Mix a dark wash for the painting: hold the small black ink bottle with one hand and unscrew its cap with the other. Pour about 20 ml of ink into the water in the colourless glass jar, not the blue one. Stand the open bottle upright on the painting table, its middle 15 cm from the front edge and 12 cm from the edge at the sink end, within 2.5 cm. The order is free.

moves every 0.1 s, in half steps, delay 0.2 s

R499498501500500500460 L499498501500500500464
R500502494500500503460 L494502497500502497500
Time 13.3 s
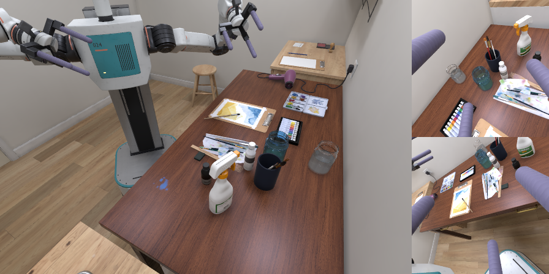C539 R403553414591540490493490401116e251547442 L540552440522538410402510481116e520587575

R501506482499502507460 L488512492503504494500
R505512459498504514460 L481526480506506487500
R510520436498506523467 L470542467511510483500
R517528416498508528500 L461556456513514477500
R524532405497510533500e568420449 L457562450514518472500
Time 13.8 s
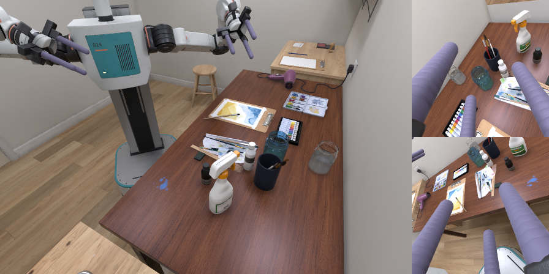C539 R404555407587547488492489401063e254543440 L537556436521540411403517485080e520586574

R531534407496510534500e582430440 L457564447516518471500
R538532411496508534500e592450429 L455564445516518471500
R549534417497508533500e603468423 L454564444514518472500
R559536424497508530500e610484421 L452564446514518472500
R566538436500508527500e614496426 L451564447514516472500
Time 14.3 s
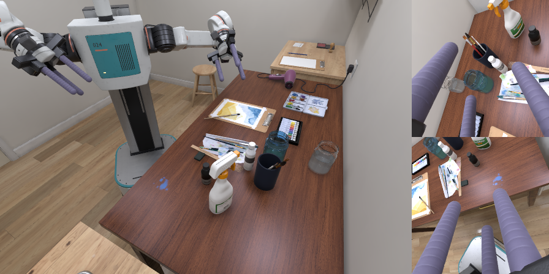C539 R413565382568571481490484402050e273525425 L525574421518547414410543505080e526578569

R570538447500508524500e616496438 L451562450514516472500
R575542460501506523500 L448564453514518472500
R581544471502506521500 L446566456516518471500
R584548482502508518500 L447566457516516471500
R583552492504508517500 L447566457514516472500
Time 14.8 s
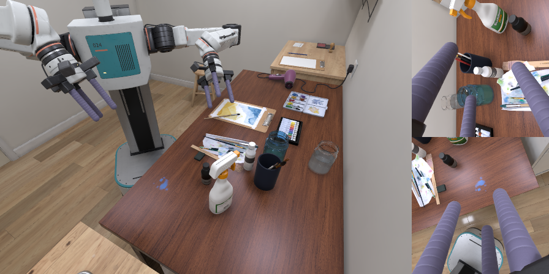C539 R430575367549585479488483402050e304521407 L514590408517554418424561524080e534568553

R579552502505506515500 L449568458514518472500
R571550511506506514500 L450568460516518471500
R557540514505504510500 L454570461516518471500
R536524514503504506500 L457570461516518471500
R516510509 L457568464516516474500e491490394
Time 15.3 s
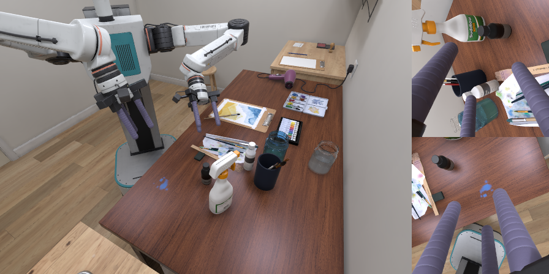C539 R453590365532593482485486402050e337521402 L500610396520560423449573544080e539559527

R503502506 L462564468514514475500
R499500501 L472552474510512480500
L482534484506510487500
L490518493504506493500
hold
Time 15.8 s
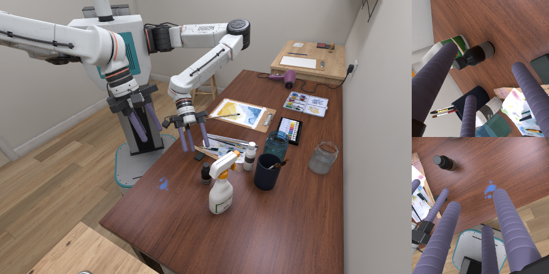C539 R459594367530594483484487402050e345522403 L490629385525565428476576561080e537556501

hold
hold
hold
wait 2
R494496503 L496496502
hold
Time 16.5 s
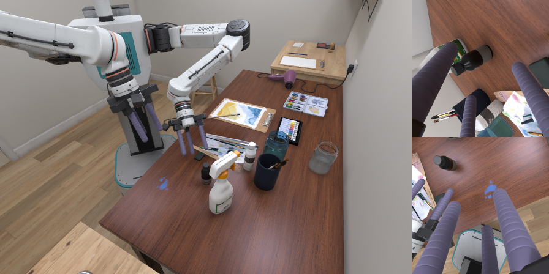C539 R459593367530594483484487402050e345522402 L490631385525566429478575562080e536556498

hold
hold
R497498500511532494500 L505504494500500500488
R496498502521564489500 L511510488
R496498502523574486500 L520518481
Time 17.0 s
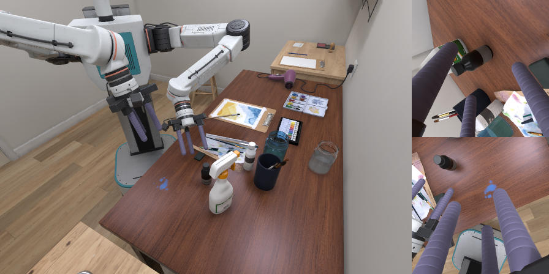C539 R458593367530594483481488403050e344522403 L489631384525566429478575562080e536556498

R499498501523576486500 L528526472
R499498501523576486500 L528528466
R499498501523576486500 L522524464
R496498502525576485500 L517522464500500500487
R496498502525576485500 L513516468
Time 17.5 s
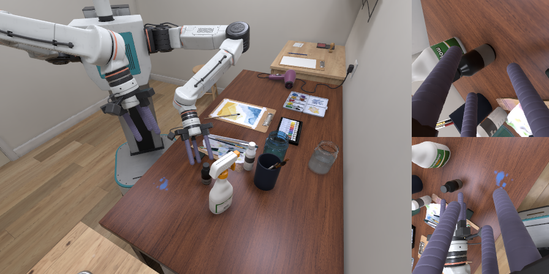C539 R458593367529594483426511433050e345522403 L496637378525566429478575562068e536558495

R496498502523576486500 L507514474
R497496503523576486500e509496502 L505512483e494516483
R499496501523576486500 L504510490
R499498501523576486500 L501506496
R496500502523576486500 L498502496
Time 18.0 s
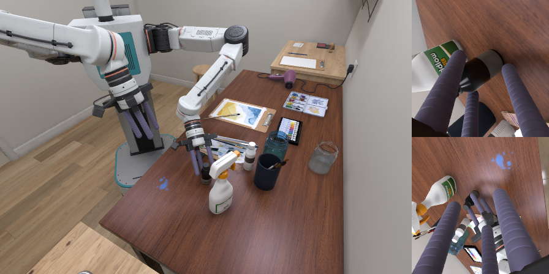C539 R458593367530594483406532510050e344521403 L499643369525566429478575562055e534560489

R496498502523574486500
R497496500525576485500
R499498501525576485500
R497498503523576486500
R497498503523576486500
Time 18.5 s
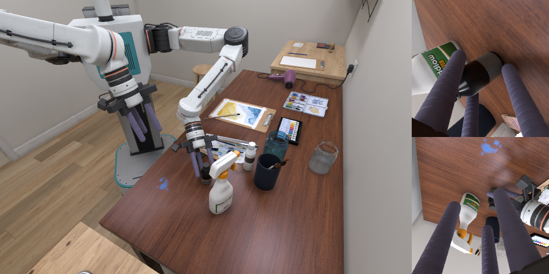C539 R458593367530594483443532576050e344521403 L500644369525566429478575562055e534561488

R499498501523576486500
R497498500523576486500e507498504
R497498500519562488500
R497496503511534494500
R497498503
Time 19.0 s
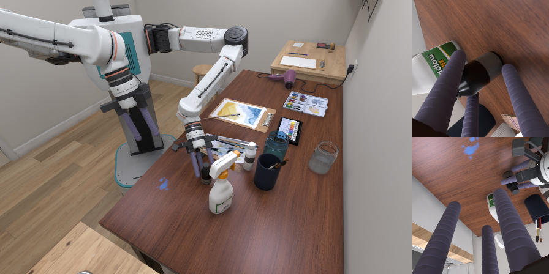C539 R458593367529594482511515598050e345520403 L500644369525566429478575562055e534561489

hold
L499496501500500500480
hold
hold
hold
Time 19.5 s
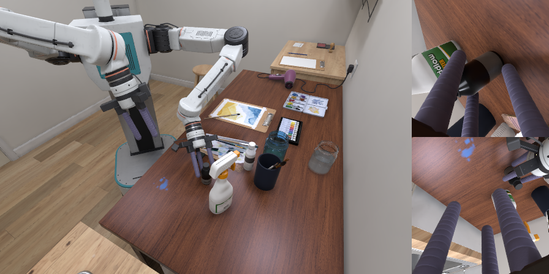C539 R458593367529594483520511597050e345520404 L500644369525566429478575562053e534561489

hold
hold
hold
hold
hold
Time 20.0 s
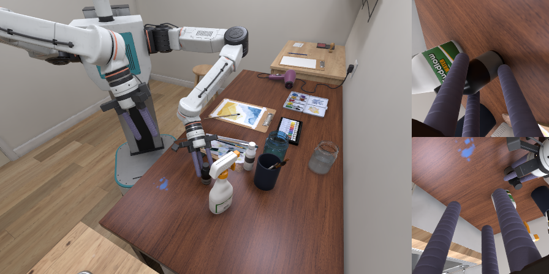C539 R458593367529594483520511597050e345520404 L500643369525566429478575562045e534561489

hold
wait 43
R505498510500500500495 L497488503
R515500522 L498476509499500499500
R533502541499498499500 L494458524494500492500
R549506556 L491452543491500483500
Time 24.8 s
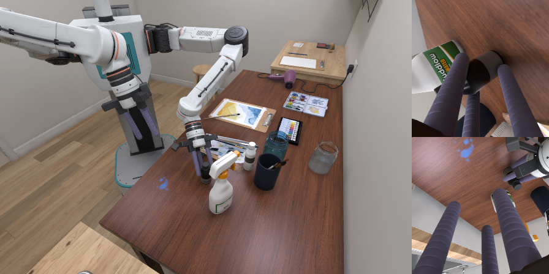C539 R459593368529594483520511597046e346520404 L500642369525566429478575562045e534561489

R561514567 L490456556488498475500
R564518566500498500500 L490470561485498472500
R555520556 L491478551485500478500
R543518542499498499500e550498519 L492486539489500482500
R537518537e556468543 L492490533492500485500
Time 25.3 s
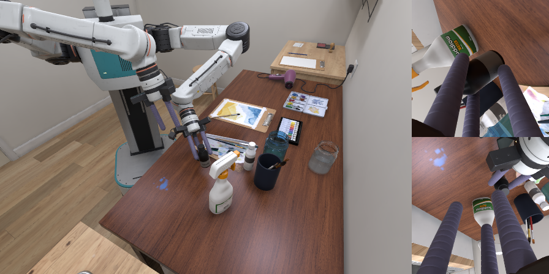C539 R475597384529594483518512598045e358520407 L498632382535552423493584554045e536558496

R538522535e565456559 L490492532494500489500
R546534536499498499500e573474559 L493490529494500492500
R542540528e566496544 L495494520495500493500
R526534513500498500500e544510524 L496496510
R509518502e522510509
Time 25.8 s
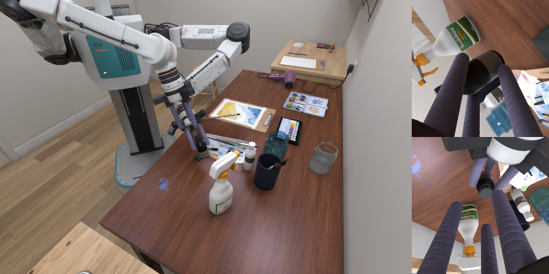C539 R487605394530594483517513598045e374513419 L496630390540543419502588548045e537559499

R499506501
R497498503
hold
L499498501
hold
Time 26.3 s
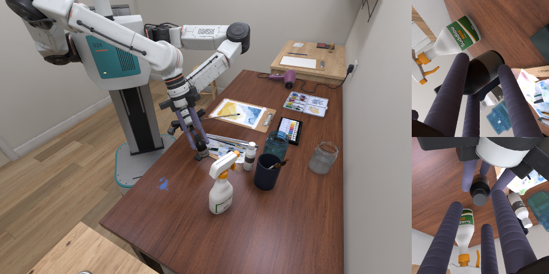C539 R490609394530594483516513598045e380514422 L496630391541542419503588548045e537559499

hold
L499498501
L499500501
hold
hold
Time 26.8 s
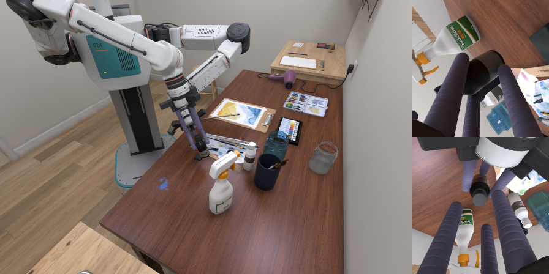C539 R490609394530594483516513598045e380514422 L496630391541542419503588548045e537559499

hold
R499502501499496499489
R500506500497492500500
R501514499494488503500
R501522499494484503500
